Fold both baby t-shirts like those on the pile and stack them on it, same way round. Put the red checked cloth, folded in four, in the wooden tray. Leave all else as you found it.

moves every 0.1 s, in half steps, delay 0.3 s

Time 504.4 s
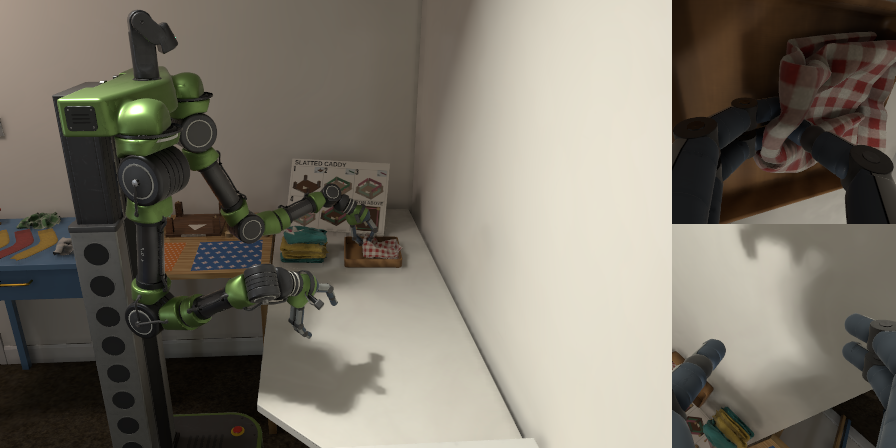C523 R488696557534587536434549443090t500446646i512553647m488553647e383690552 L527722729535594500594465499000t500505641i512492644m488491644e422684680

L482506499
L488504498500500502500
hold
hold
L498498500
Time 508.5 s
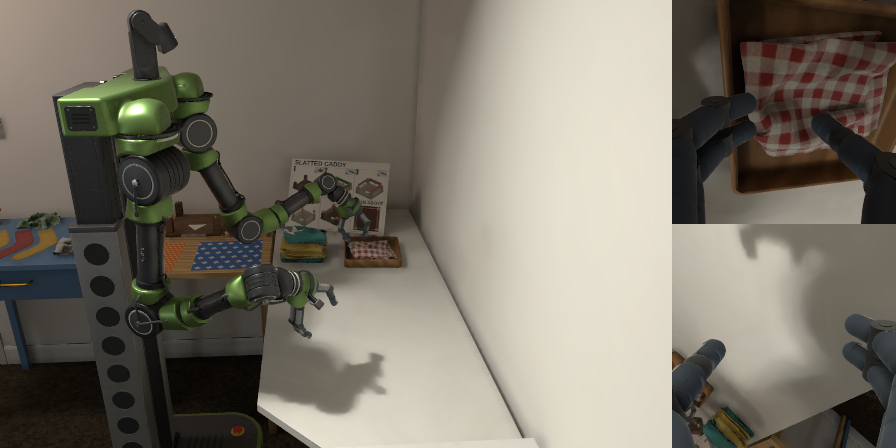C523 R488696557534587536434549443090t500446646i512553647m488553647e383690552 L516715730521598500598479499042t500530646i512471647m488471647e420684680

L498482498500500502500
L498480500t500503500i500497500m500497500
L500476502500500502500t500504500i500496500m500497500
L501472504m500497500
L503468504499500504500t500506500i500494500m500495500
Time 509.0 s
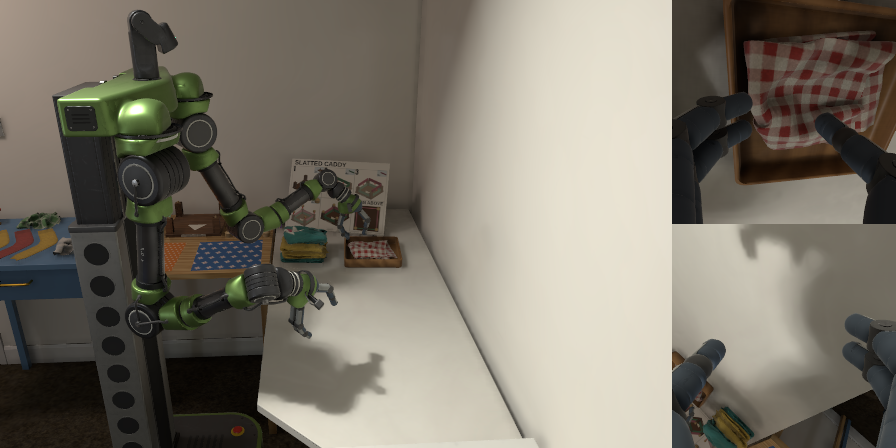C523 R488696557534587536434549443090t500446646i512553647m488553647e383690552 L516712730519598500598481499048t500533646i512468647m488468647e421684680

L505466505t500503500i500497500m500497500
L507464505501500504500t500507500i500493500m500493500
L509464505501500504500t500503500i500497500m500496500
L511464507501500504500t500508500i500492500m500491500
L513464508t500503500i500496500m500496500
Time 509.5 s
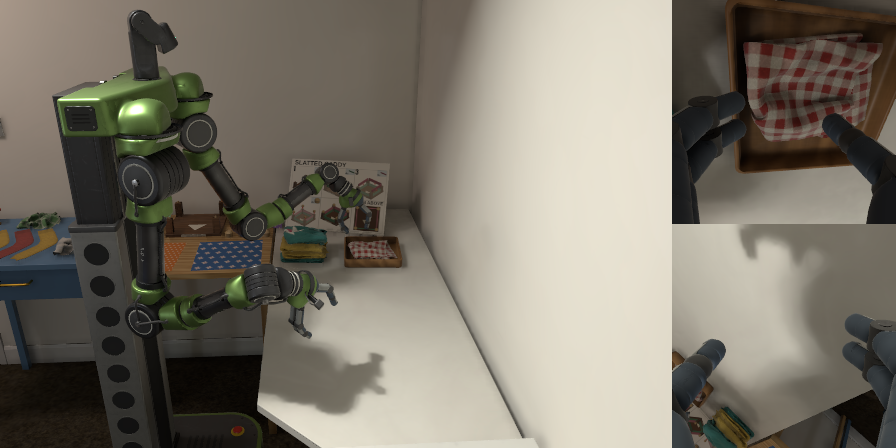C523 R488696557534587536434549443090t500446646i512553647m488553647e383690552 L517706731517598499598483499059t500539646i512463647m488463647e424682682

L515466508501500504500t500509500i500491500m500491500
L520466509t500504500i500496500m500496500
L521470509501500504500t500509500i500491500m500491500
L523472509t500504500i500495500m500496500
L521476507t500508500i500492500m500492500
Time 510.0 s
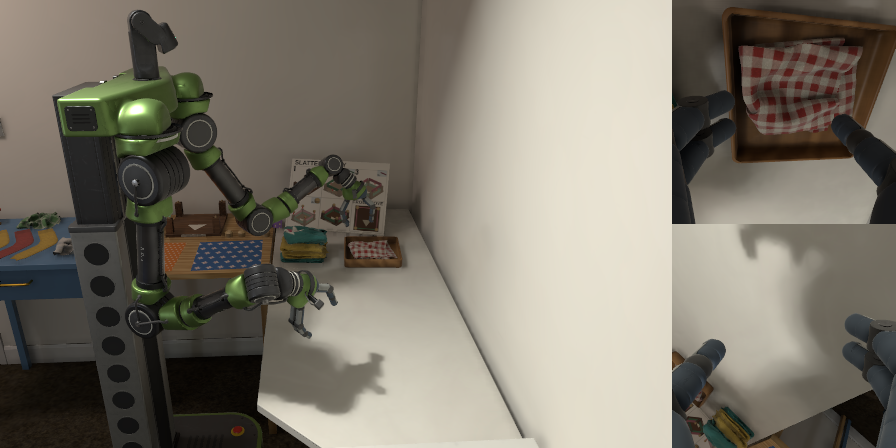C523 R488696557534587536434549443090t500446646i512553647m488553647e383690552 L519700732515599500599485499076t500547646i512454647m488454647e428679685

L521476509500500502500t500505499m500495499
L519482507t500506499i500494499m500494499
L517484508
Li500498500
L504492501t500501500i500499500
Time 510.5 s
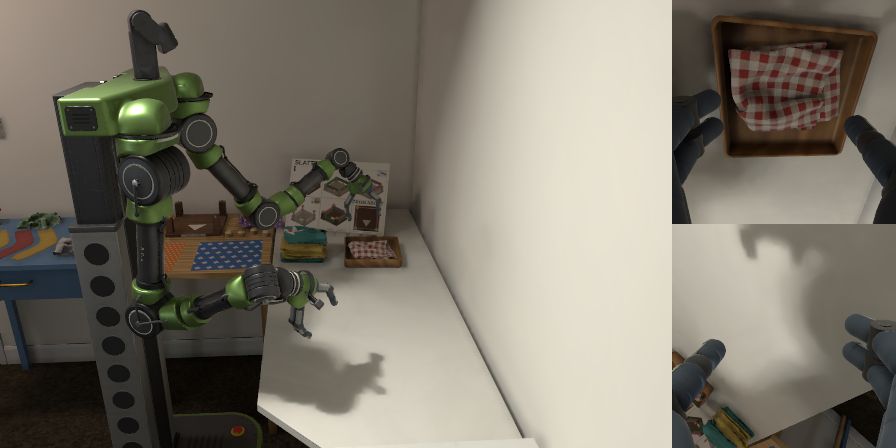C523 R488696557534587536434549443090t500446646i512553647m488553647e382690552 L524695734513599500599487499094t500556646i512445647m488445647e434675688

hold
hold
hold
L499504496500500502500
L501510492501500504500
L504518485501500506500
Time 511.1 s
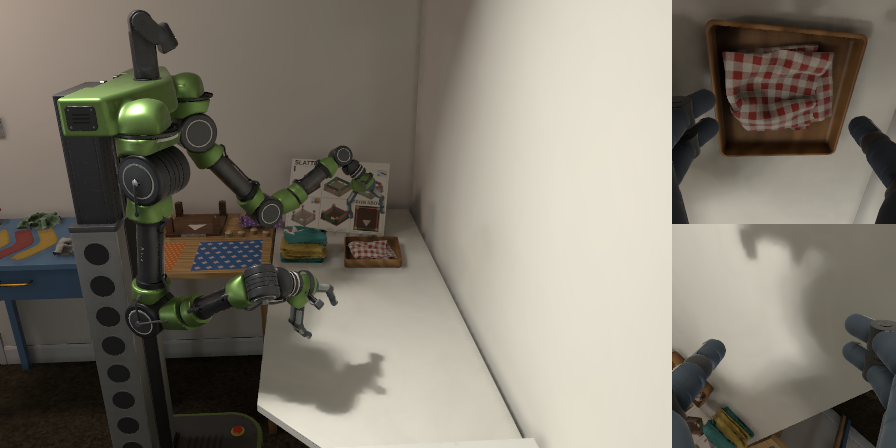C523 R488696557534587536434549443090t500446646i512553647m488553647e382690552 L526693735512599500599488499100t500559645i512442647m488442646e436673690

L505524481499502506500
L505530479499502508500
L505532479499500508500
L505532479501500508500
L507532477501500508500
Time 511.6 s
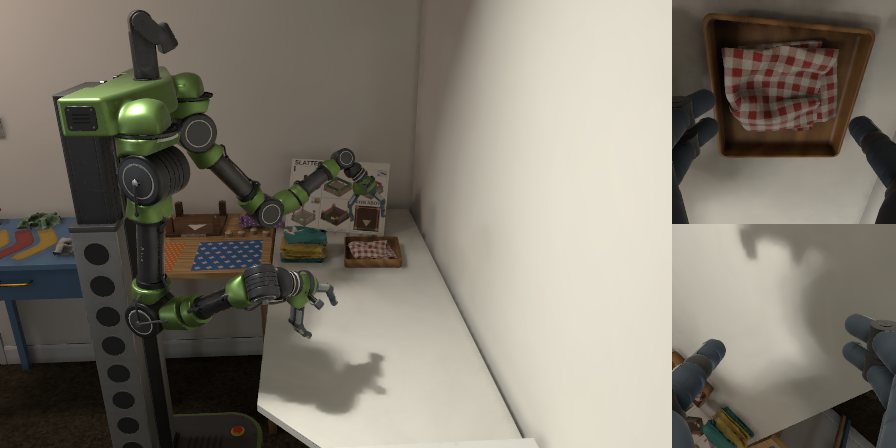C523 R488696557534587536434549443090t500446646i512553647m488553647e382690552 L527697733509600500600491498100t500559645i512442647m488442646e437673689

L507532477501500508500
L507530479501500508500
L504524483501500508500
L504520485
L501512490501500504500
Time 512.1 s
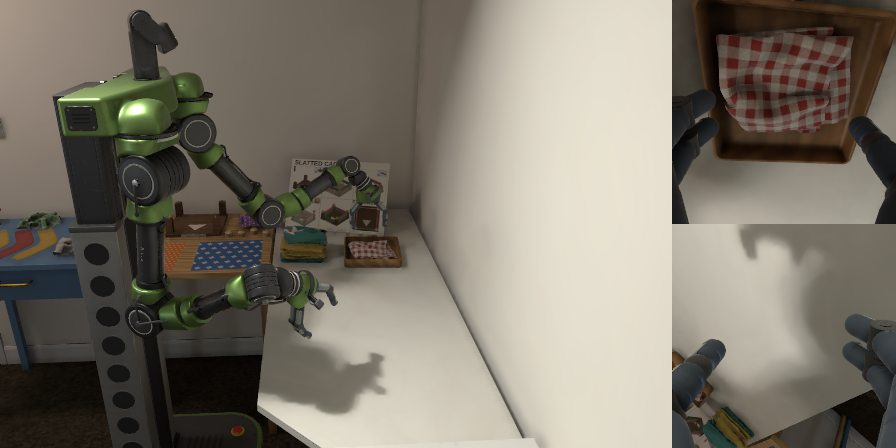C523 R488696557534587536434549443090t500446646i512553647m488553647e382690552 L528704729503600500600497498100t500559645i512442647m488442646e438673687

hold
hold
hold
Lt500498500i500501500m500502500
L498502498m500501500
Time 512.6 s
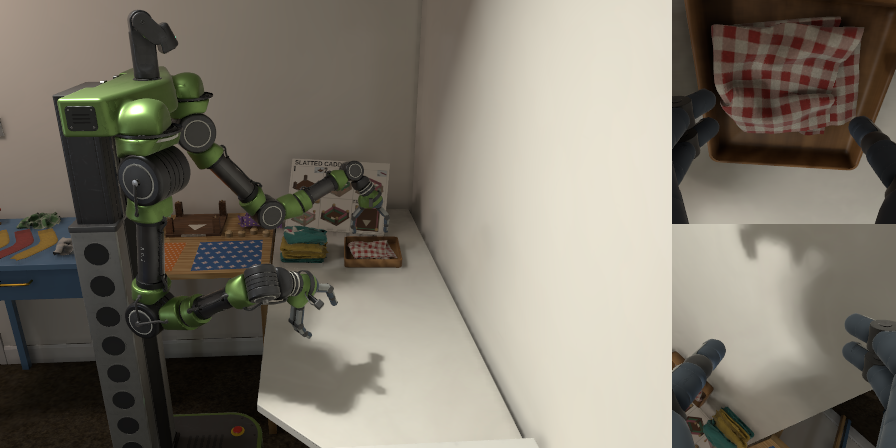C523 R488696557534587536434549443090t500446646i512553647m488553647e382690552 L529707727500600500600500498100t500559645i512442647m488442646e439673685

L498504498t500497500i500503500m500503500
L497508496t500495501i500504501m500504501
L499510496t500496500i500504500m500504500
L499514496t500494501i500504501m500505501
L497514496t500487500i500509500m500510500
L497514496t500497500i500504500m500504500
L497512496i500500499m500501500
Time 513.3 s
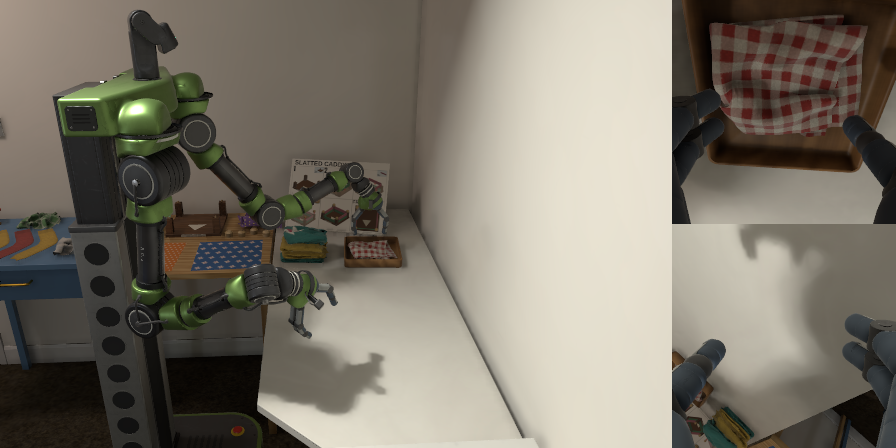C523 R488696557534587536434549443090t500446646i512553647m488553647e382690552 L529709727500600500600500498090t500554646i512446647m488447647e439674685

L497512496t500500499i500500499m500501500
L497512496t500498500i500501500
L497512496t500490500i500508501m500508500
L497512496t500496500i500503500m500502500
L497514494t500489499i500509500m500508500
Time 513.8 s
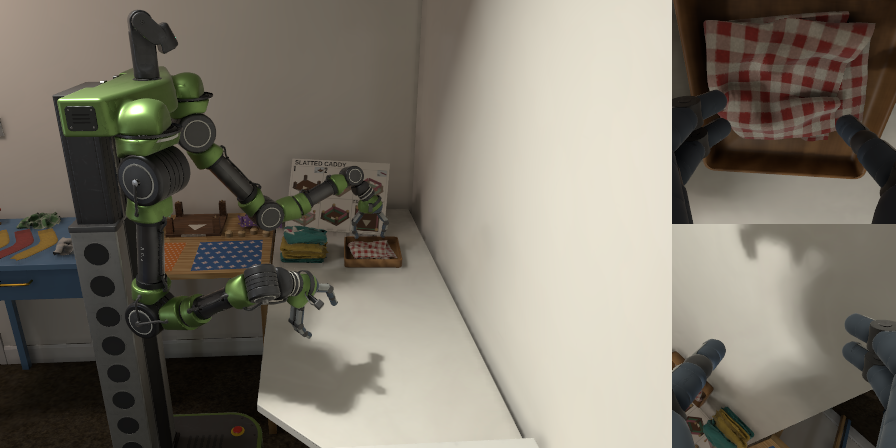C523 R488696557534587536434549443090t500446646i512553647m488553647e382690552 L529712726500600500600500498080t500548645i512450646m488452647e438674685

L497514494t500501500i500503500m500502500
L497514494
L499514496t500503501i500501500
L499514496t500501500
L499512496
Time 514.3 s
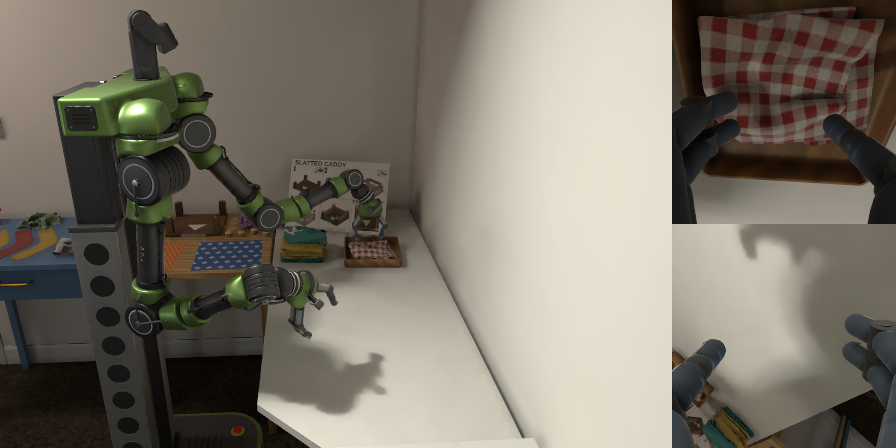C523 R488696557534587536434549443090t500446646i512553647m488553647e382690552 L529715726500600500600500498064t500540645i512458647m488459647e437675684

L497512494t500499500m500501500
L497512494t500498500i500502500m500502500
L497514494t500494500i500505500m500505500
L497512494t500498500i500502500m500502500
L497512494t500501500
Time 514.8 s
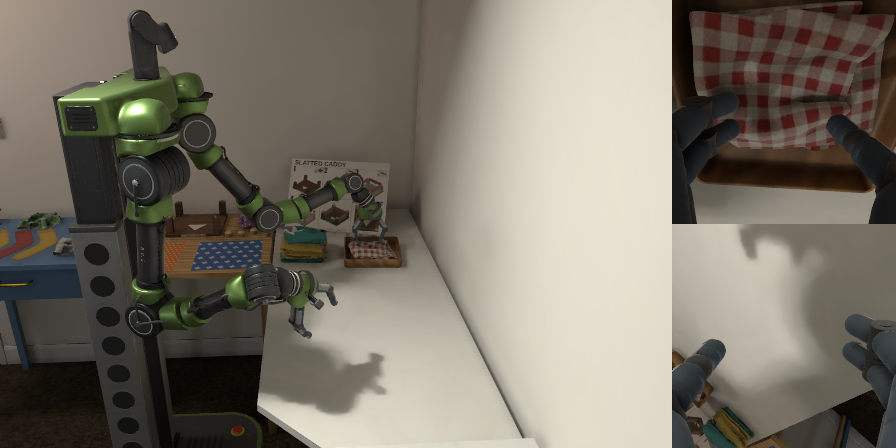C523 R488696557534587536434549443090t500446646i512553647m488553647e382690552 L529718725500600500600500498066t500542646i512459647m488459647e437675683

L499512492t500502500m500499500
L499512492
L499510490
L498508488
L498508488
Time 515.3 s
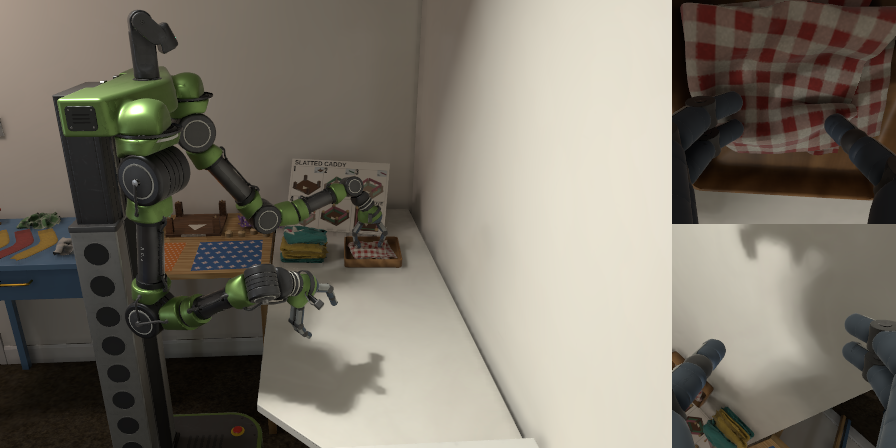C523 R488696557534587536434549443090t500446646i512553647m488553647e382690552 L529721724500600500600500498062t500540646i512461647m488461647e436676683

L498508488
L498510488
L498510488
L499510490
L499510490
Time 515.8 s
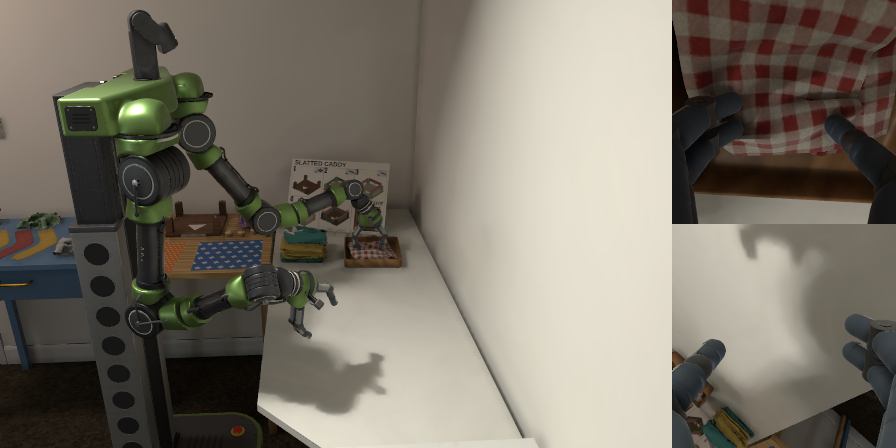C523 R488696557534587536434549443090t500446646i512553647m488553647e382690552 L529723722500600500600500498062t500540646i512461647m488461647e436677681

L499510490
L499508492
L499506494
L499502496m500499500
hold
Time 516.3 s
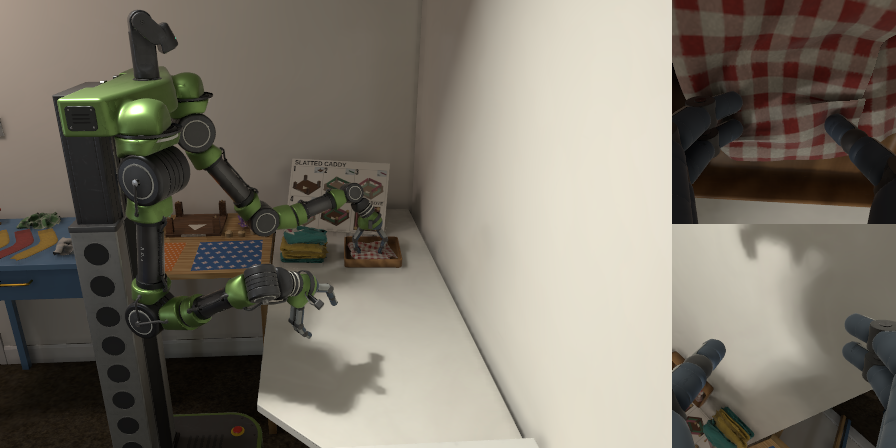C523 R488696557534587536434549443090t500446646i512553647m488553647e382690552 L529726720500600500600500498062t500540646i512461647m488461647e435677680

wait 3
L498500498
L498502498
L498504498
L498504500
L498504500
L498504500
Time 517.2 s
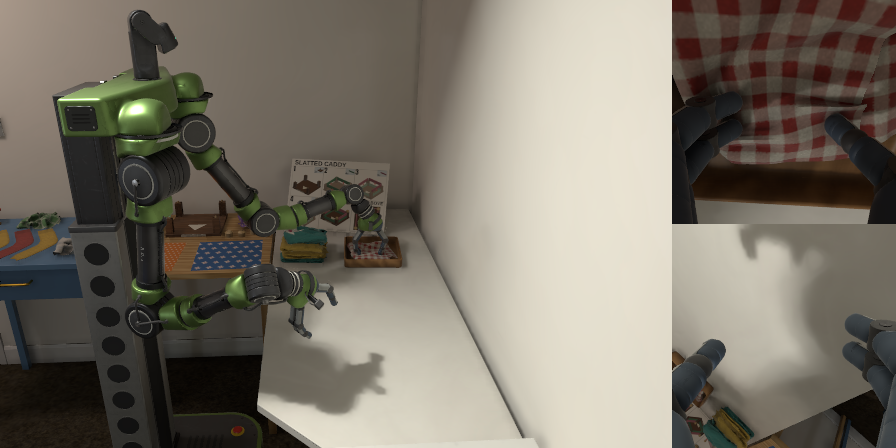C523 R488696557534587536434549443090t500446646i512553647m488553647e382690552 L529726719500600500600500498062t500540646i512461647m488461647e435678680

L498504498
Li500499500
hold
hold
hold
Lt500501500
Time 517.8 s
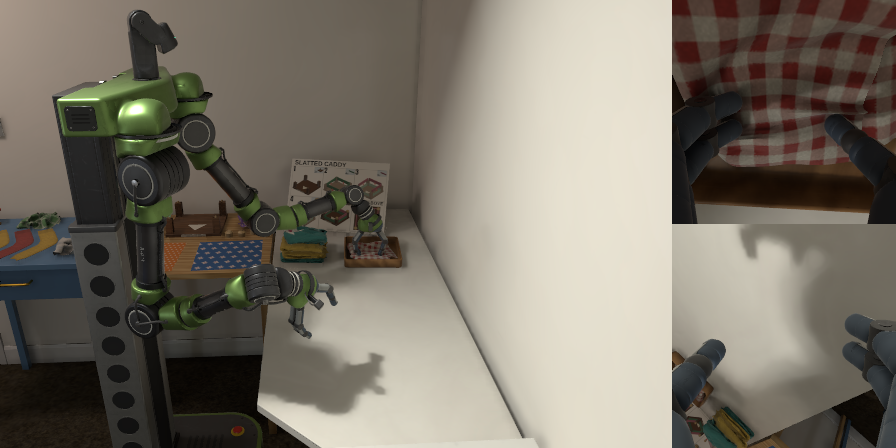C523 R488696557534587536434549443090t500446646i512553647m488553647e382690552 L529727719499600500600501498063t500540646i512461647m488460647e435677680

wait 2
L498494500
L498488500
L498480500500498498500
L498472500
L498464500
L498460500500500498500t500502500i500497500m500498500
L496456503
L497454505499500496500t500504500i500496500m500496500
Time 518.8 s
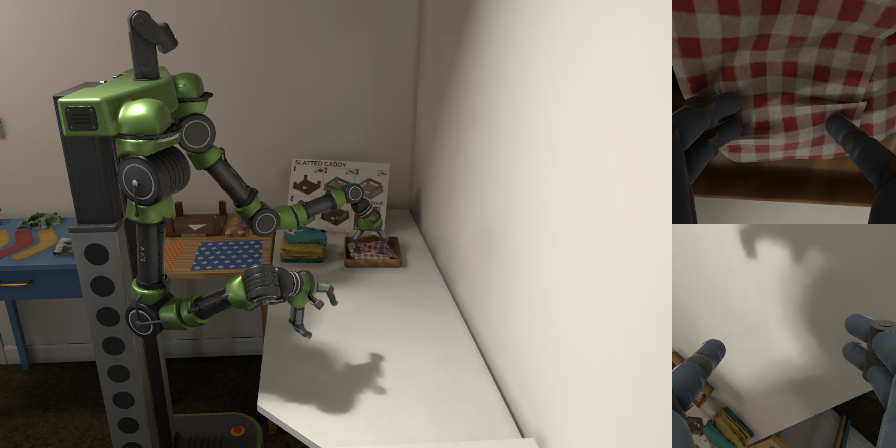C523 R488696557534587536434549443090t500446646i512553647m488553647e383690552 L529725719500600500600500499064t500541646i512460647m488460647e435678680

L497452508499500496500t500504500i500496500m500496500
L496450513499500494500t500504500m500496500
L494450517t500505500i500495500m500495500
L495450521499500496500
L495450523499500496500t500506500i500494500m500494500
